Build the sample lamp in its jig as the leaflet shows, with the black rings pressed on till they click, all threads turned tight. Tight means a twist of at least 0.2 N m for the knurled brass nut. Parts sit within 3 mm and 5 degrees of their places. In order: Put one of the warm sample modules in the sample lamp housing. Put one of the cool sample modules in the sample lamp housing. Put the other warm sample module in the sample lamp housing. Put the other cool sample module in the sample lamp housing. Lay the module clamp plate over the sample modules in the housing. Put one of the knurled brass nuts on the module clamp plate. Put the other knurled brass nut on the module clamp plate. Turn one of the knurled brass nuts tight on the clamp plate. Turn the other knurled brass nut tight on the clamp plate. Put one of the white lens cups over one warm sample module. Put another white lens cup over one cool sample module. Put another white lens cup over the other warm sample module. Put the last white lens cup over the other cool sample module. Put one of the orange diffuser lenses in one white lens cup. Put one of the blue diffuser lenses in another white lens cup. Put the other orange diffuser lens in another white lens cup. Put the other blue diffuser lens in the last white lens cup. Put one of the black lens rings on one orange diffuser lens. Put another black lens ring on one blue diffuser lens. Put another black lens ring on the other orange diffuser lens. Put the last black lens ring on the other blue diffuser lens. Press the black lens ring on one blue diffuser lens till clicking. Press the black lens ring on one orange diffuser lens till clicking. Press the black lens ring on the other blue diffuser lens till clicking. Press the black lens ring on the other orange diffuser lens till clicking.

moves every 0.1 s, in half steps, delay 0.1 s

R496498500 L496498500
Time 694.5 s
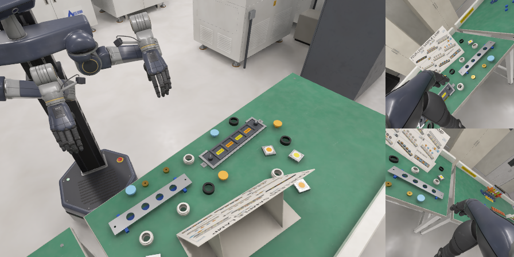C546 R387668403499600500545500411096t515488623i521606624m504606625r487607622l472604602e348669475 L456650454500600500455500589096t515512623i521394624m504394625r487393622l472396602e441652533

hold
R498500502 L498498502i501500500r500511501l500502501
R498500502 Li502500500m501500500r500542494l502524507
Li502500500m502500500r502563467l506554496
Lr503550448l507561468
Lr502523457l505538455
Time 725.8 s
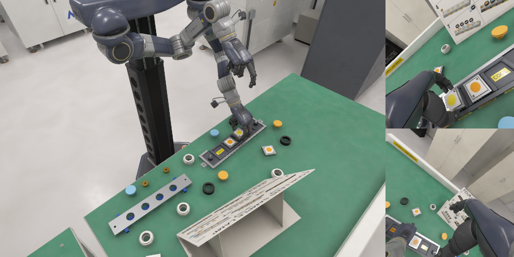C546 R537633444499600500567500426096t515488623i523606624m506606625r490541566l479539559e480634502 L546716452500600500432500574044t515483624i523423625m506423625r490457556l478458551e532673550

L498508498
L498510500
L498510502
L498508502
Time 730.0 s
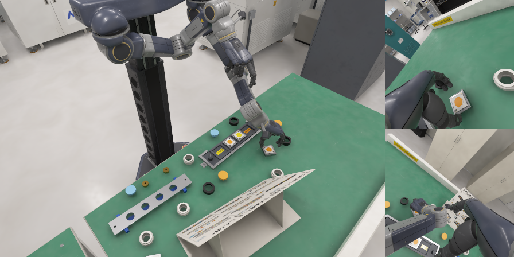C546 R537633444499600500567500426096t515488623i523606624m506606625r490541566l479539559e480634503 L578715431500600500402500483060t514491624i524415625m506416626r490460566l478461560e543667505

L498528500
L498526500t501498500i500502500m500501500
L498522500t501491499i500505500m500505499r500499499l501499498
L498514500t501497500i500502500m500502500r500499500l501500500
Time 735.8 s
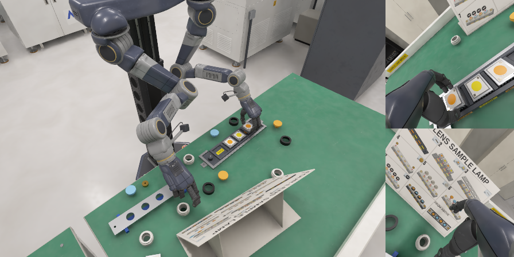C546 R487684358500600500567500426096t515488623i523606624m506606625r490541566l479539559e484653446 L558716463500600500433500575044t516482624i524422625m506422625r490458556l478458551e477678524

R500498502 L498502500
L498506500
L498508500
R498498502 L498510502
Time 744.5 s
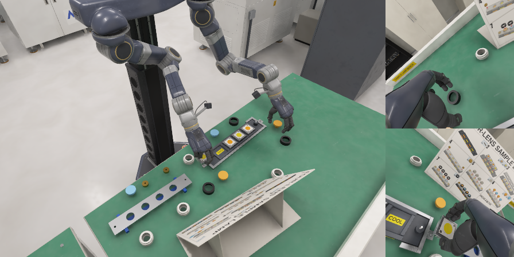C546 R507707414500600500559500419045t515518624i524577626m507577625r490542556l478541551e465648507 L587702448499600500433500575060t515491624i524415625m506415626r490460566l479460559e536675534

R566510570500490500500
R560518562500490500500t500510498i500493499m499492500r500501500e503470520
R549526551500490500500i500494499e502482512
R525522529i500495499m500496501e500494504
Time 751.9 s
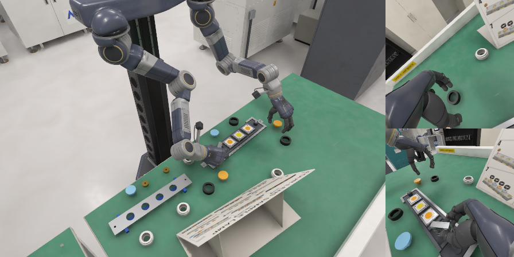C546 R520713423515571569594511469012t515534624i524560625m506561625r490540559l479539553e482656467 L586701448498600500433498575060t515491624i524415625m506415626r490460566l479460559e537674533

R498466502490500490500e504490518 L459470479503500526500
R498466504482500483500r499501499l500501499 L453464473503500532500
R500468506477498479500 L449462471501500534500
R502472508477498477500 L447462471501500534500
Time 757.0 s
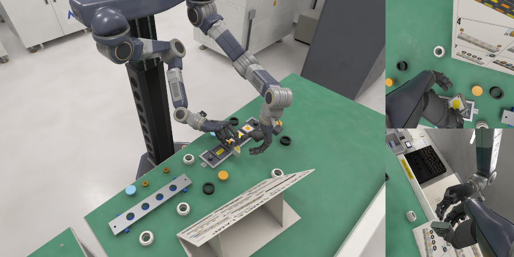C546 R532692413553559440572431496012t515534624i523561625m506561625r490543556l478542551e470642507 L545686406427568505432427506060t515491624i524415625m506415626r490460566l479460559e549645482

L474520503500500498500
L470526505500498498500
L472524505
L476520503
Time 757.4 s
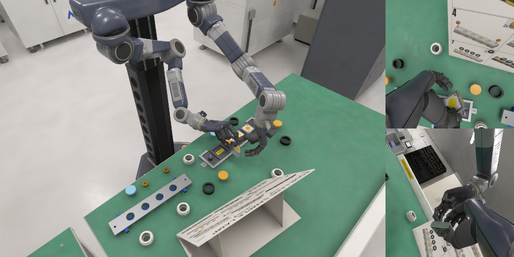C546 R532692413553559440572431496012t515534624i523561625m506561625r490543556l478542551e470642507 L539691407428569504431427505059t515490624i524416625m506416626r490460566l479460559e547650484

L484512500
hold
L496500502
Lt500496500i500505500m500505500
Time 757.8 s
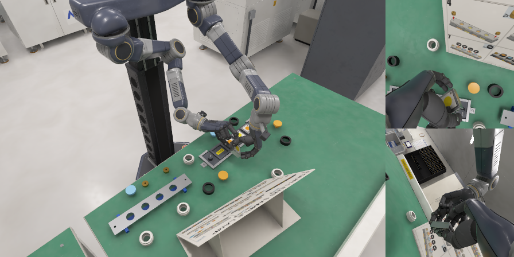C546 R532692413553559440572431496012t515534624i523561625m506561625r490543556l478542551e470642507 L537694407428569504431427505059t515490624i524416625m506416626r490460566l479460559e546651484

Lt500495500
Li500505500m500506500
Lt500496500i500505500m500506499
Lt500496500i500505500m500502500
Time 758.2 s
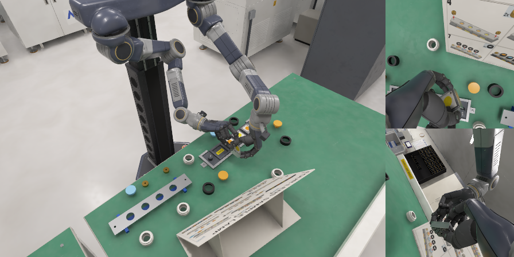C546 R532692413553559439572431496012t515534624i523561625m506561625r490543556l478542551e470642507 L537694407428569504431427505048t515486624i524422625m506422626r490460566l479460559e546651484

Lt500496500i500499500
Lt500493499i500502500m500504499r500500499
Lt501485498i499507499m500509498r500500497l500500498
Lt501479496i499512498m500512496
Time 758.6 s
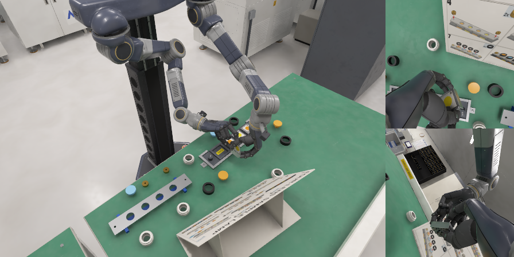C546 R532692413553559439572431496012t515534624i523561625m506561625r490543556l478542551e470642507 L537694407428569504431427505046t515483624i524422625m506422626r490460565l479460559e546651484

Lt501480496r500500497l501500497
Lt501479495i499512498m499513496r500500497
Lm499513497l501499498
Lr500500497l500500498
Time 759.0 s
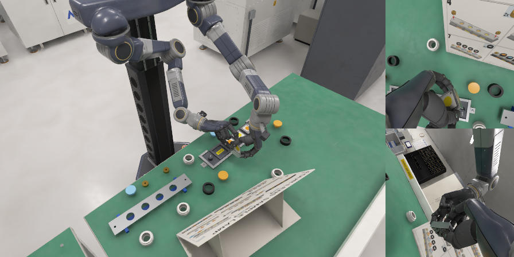C546 R532692413553559439572431496012t515534624i523561625m506561625r490543556l478542551e470642507 L537694407428569504431427505044t515483624i524424625m506423625r490460561l479460556e546651484

Lt502479496l500500498
Lr500499497l500500498
hold
L500498502m500512497r500499498l500499498
hold
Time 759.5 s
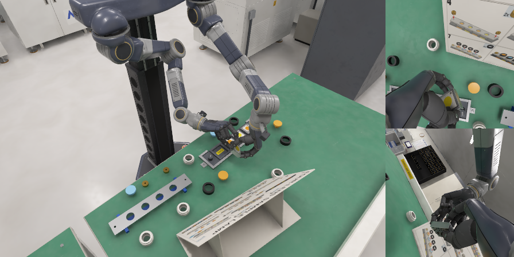C546 R532692413553559439572431496012t515534624i523561625m506561625r490543556l478542551e470642507 L537694407428569504431427506044t515483624i524424625m506424625r490459558l479460553e546651484

hold
Lt501478496r500499499l500499499
hold
Rt501510497i499494498m500495498
Rt499500500i500499500m500499500 Lr499498499
Rt500499500i500502500m500502500
Rt500498500i500503500m500503500
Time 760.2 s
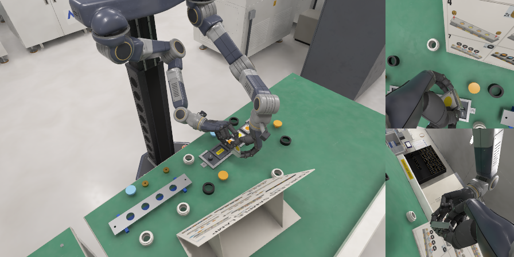C546 R532692414553559440572431496014t514532625i523561625m506562625r490543556l478542551e470642507 L537694407428569504431427505044t516483624i524424625m506424625r490457556l478458551e546651484

Rt500497500i500504500m500504500
Rt500497500i500503500
Rt500496500r500499501l500499501
Rr500499502
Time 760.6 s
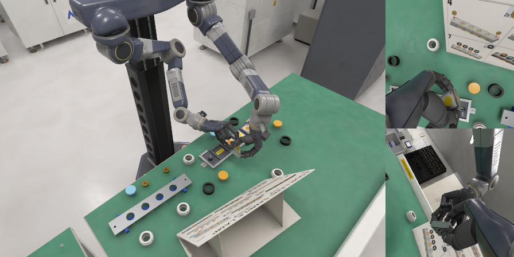C546 R532692413553559439572431496022t514529624i523566625m506566625r490543556l478542551e470642507 L537694407428569504431427505044t515483624i524424625m506424625r490457556l478458551e546651484

Rt501498500r500498506l501498505
Rr500499504l501499503
R492494506i501501500l501499506
R484484516r500498503
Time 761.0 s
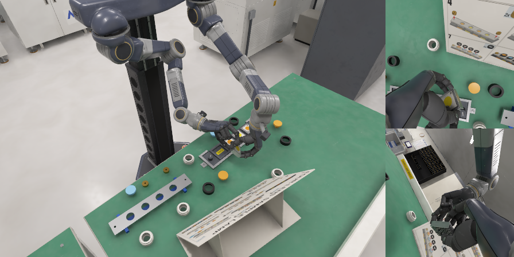C546 R532692414553559439572431496024t515527624i523566625m506566625r490541561l479540555e470642508 L537694407428569504431427505044t515483624i524424625m506424625r490457556l478458551e546651484

R479474525r500498503l500499504
R471468531r500499503e487468530
R460476517502500504500
R448492487508500508500r500501501
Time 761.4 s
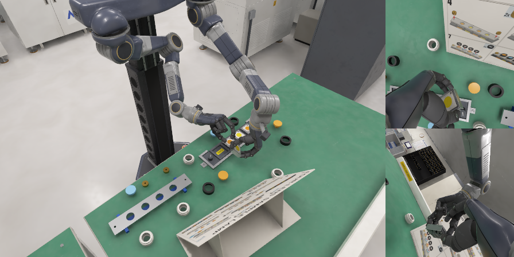C546 R526686419553560440573432496024t515527624i524567625m506566625r490539564l478539559e467636513 L537694407428569504431427505044t515483624i524424625m506424625r490457556l478458551e546651484

R433504460512500512500t500492500i500508500m500509500r500501501 L492500506498506494500
R420508446514500514500t500484500i500516500m500517500r500501501e517534466 L482502516494514484500
R412506442516500514500t500480500i500519500m500520500e523542453 L475504527489520478500
R408506443518500515500r500500501e518552443 L471506533489522476500e505526536
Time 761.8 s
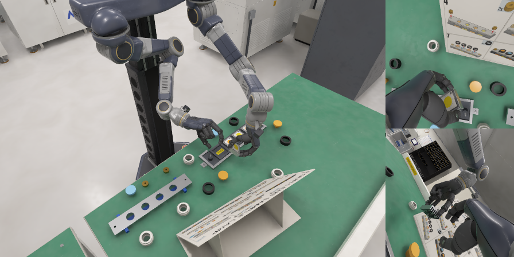C546 R509688408546571447579440489053t515513625i524581626m506582626r490540565l478539559e470643507 L535695411435576507425435515044t515483624i524424625m506424625r490457556l478458551e546655489

R410508442518500515500e512564434 L471506533489524476500
R412508442518500515500 L473506531489524476500
R410508440518500515500 L473508531489524476500
R410508440516502514500 L473508531489522476500
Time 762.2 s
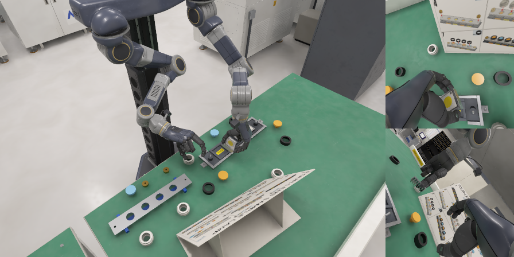C546 R489690396537583458586452481067t515506624i524587625m506588625r490540566l478539559e469659490 L530697418452587510419452535044t515483624i524424625m506424625r490457556l478458551e546660497

R410508440516502514500 L473510529489522476500
R410506440518500515500 L473514529489524476500
R421508450516500514500 L477516525489520478500
R441506464510500510500 L485514518494514484500
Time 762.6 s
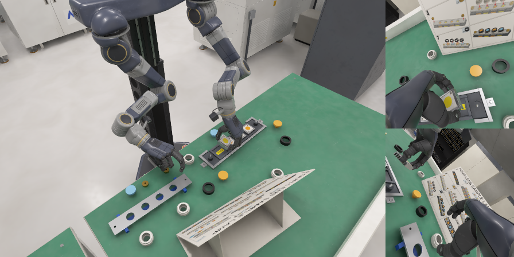C546 R470693383527591470590465475067t515505624i524587625m506588625r490540566l478539559e455675470 L525700424471595509419470551044t515483624i524424625m506424625r490457556l478458551e545666504

R455502471506500508500 L488512514496512488500
R461502473506500506500 L490512512496512490500
R463504477508500506500e421520468 L490510510496510490500
R468504483506500506500e463508471 L494508508496508492500
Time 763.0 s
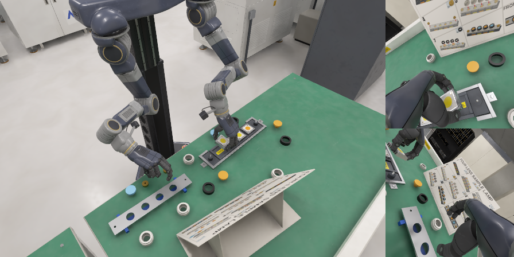C546 R460694377521595476592472473067t515505624i524587625m506588625r490540566l478539559e437682462 L523703426480598508422479559044t515483624i524424625m506424625r490457556l478458551e543668508

R474502485504502504500e503502470 L496508508496506494500
R478500485502502504500e535496465 L496508506496506494500
R478500487502500504500e549490459 L496508506498506494500
R478500487504500504500 L496508506498506494500e504498506
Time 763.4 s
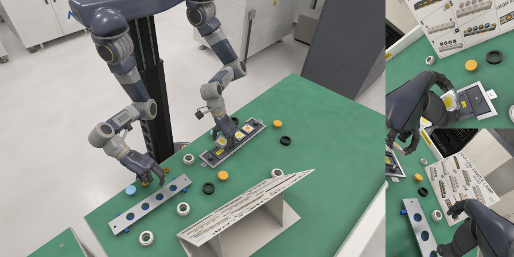C546 R454695374518596479593476472067t515505624i524587625m506588625r490540566l478539559e442681454 L522705427485599506424484563044t515483624i524424625m506424625r490457556l478458551e543669510

R476502487504500504500 L494508506498506492500
R476500487504500504500 L494506506496506492500
R461502475508500508500 L494514508494510490500
R435506458512500512500 L492526510492516482500
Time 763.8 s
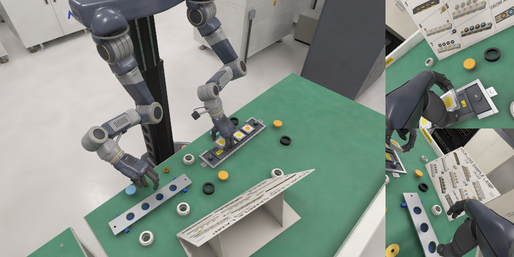C546 R448695370515598483594481471067t515505624i524587625m506588625r490540566l478539559e448678444 L522708428491600503427491568044t515483624i524424625m506424625r490457556l478458551e543670513

R418508444516500516500 L492536508492516482500
R412508440516502516500 L494540504496510490500
R416508446514502516500 L496532504
R429506456512500514500 L498514504
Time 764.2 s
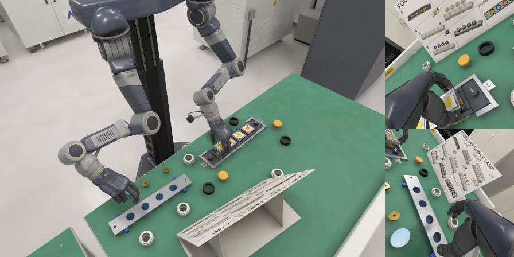C546 R429698358504600496595495470067t515506624i524587625m506588625r490540566l478539559e444670421 L521716428500600500433500574044t515483624i524424625m506424625r490457556l478458551e541672518

R465504477508508510500e491480464
R516506506504520504500
R557508526500530502500
R571510536498534502500
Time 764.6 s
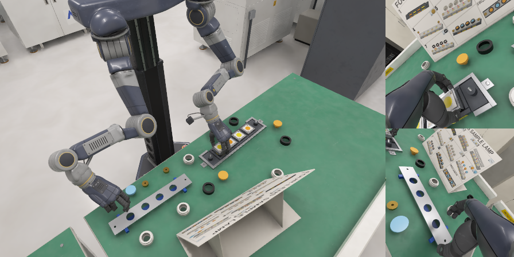C546 R430700357500600501590500457067t515506624i524587625m506588625r490540566l478539559e447671423 L521716429500600500433500574044t515483624i524424625m506424625r490457556l478458551e541672518

R573510538498536500500
R573510536500538498500
R569518534500538498500e495528606
R563532532500536500500
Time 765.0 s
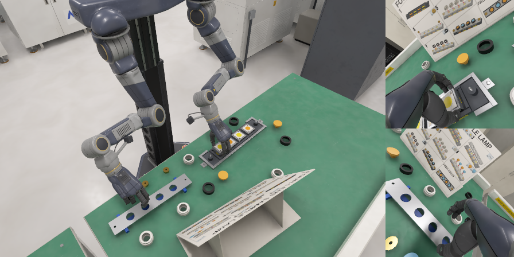C546 R446703364500600500574500433067t515506624i524587625m506588625r490540566l478539559e449678446 L521716429500600500433500574044t515483624i524424625m506424625r490457556l478458551e541672518

R551540525500530500500
R528542515500522498500
R512534508500512498500
hold
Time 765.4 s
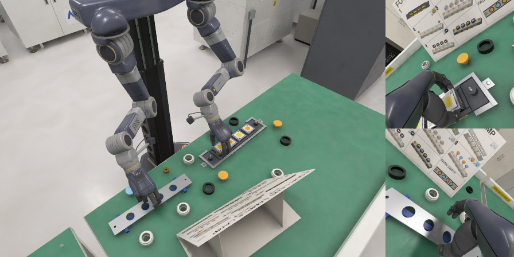C546 R453712368499600500562501421067t515505624i524587625m506588625r490540566l478539559e437682460 L521716429500600500433500574044t515483624i524424625m506424625r490457556l478458551e541672518

R500504502
R500500502
hold
hold
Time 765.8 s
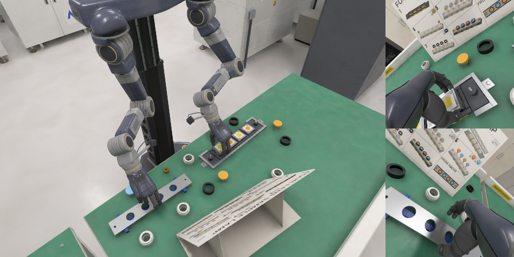C546 R454712368500600500562500421067t515505624i524587625m506588625r490540566l478539559e437682460 L521716429500600500433500574044t515483624i524424625m506424625r490457556l478458551e541672518

hold
R500498504 L500500502
hold
hold
L500498502
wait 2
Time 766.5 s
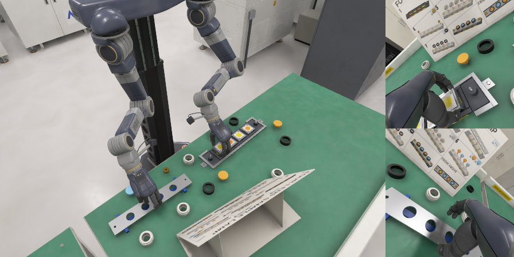C546 R454712368500600500562500421067t515506624i524587625m506588625r490540566l478539559e436682460 L521716429500600500433500574044t515483624i524424625m506424625r490457556l478458551e541672518

L500500502
L500504502
L500508502
L498510500
L498510502
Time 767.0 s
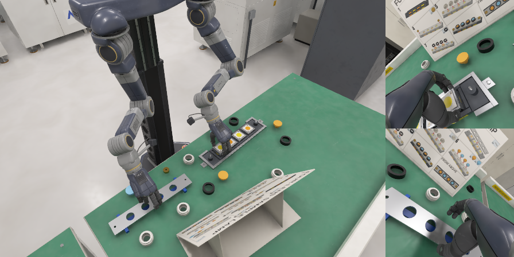C546 R454712368500600500562500421067t515505624i524587625m506588625r490540566l478539559e437682460 L521718429500600500433500574044t515483624i524424625m506424625r490457556l478458551e540672518

L500510502
L500508502
L500506502e504498498
Le504498498
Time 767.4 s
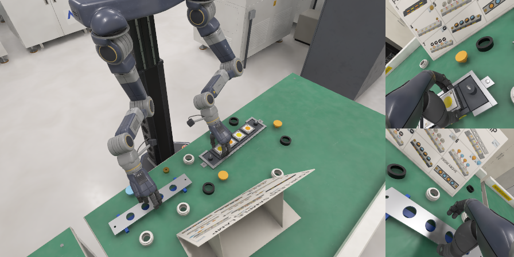C546 R454712368500600500562500421067t515506624i524587625m506588625r490540566l478539559e437682460 L521720429500600500433500574044t515484624i524424625m506424625r490457556l478458551e540672518

hold
hold
L500500502
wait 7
Lt501484497i499507499m500508498
Lt500495500i500502500m500502500
Lt500501500i500499500m500499500
Lt500502500i500498500m500498500
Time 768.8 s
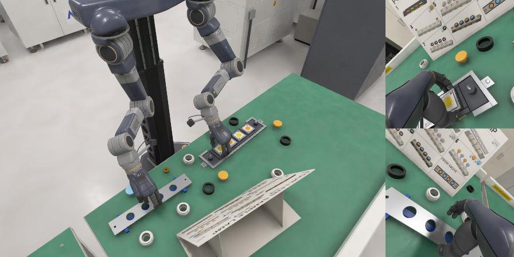C546 R454712368500600500562500421067t515505624i524587625m506588625r490540566l478539559e437682460 L521720429500600500433500574046t515485625i524424625m506424625r490457556l478458551e541672518

Lt500503500i500496500m500496500
Lt500504500i500495500m500495500
Lt500503500i500495500m500494500r500501502l500500503
Lt500501500i500495500r500502506l501502505
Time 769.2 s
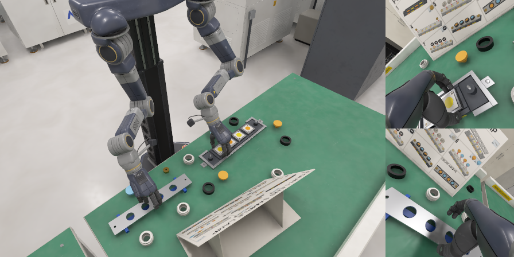C546 R454712368500600500562500421067t515506624i524587625m506588625r490540566l478539559e437682460 L521720429500600500433500574054t515489625i524419625m506420625r490457556l478458551e541672518

R500498502 L498494502t500502500m500494500r500501504l501503504
R500488502 L498480502r500501506l501502504
R500482502 L500462502m500498500r500501505l500500503
R500496502 L504444502498506500500m500501500
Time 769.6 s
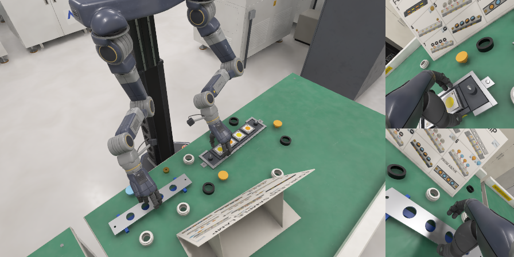C546 R454711368500600500562500421067t515506624i524587625m506588625r490540566l478539559e438682459 L521717429500600500433500574061t515491625i524416625m506414625r490459563l479461557e541672518

R498512502 L510430502498512500500l500500502e528482495
R498512502 L524420501500516500500r500500501e540472495
L536414503502520500500m500501500e544468497
L546414503500520500500e546464503
